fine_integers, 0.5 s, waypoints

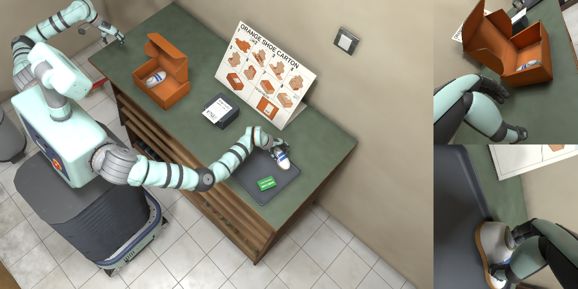R 631 -516 28, -8 -53 -85, 99 -15 0, 35, tips 13 18 104, 17 67 105, 3 65 106. L 467 353 161, 0 0 -100, -65 76 0, 52, tips 13 -7 104, 18 -72 105, 3 -72 105. Base. Camera -123 -795 1503, 36 30 -88, 70 -72 4
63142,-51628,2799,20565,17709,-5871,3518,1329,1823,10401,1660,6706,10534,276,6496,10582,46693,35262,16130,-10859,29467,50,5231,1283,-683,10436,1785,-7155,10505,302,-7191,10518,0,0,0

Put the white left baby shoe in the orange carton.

63052,-51672,9118,20595,17715,-5922,2060,1380,3637,9966,1721,6049,10471,376,5183,10198,46678,35220,16179,-10857,29466,42,5223,1294,-691,10438,1782,-7169,10506,299,-7176,10515,2,4,0
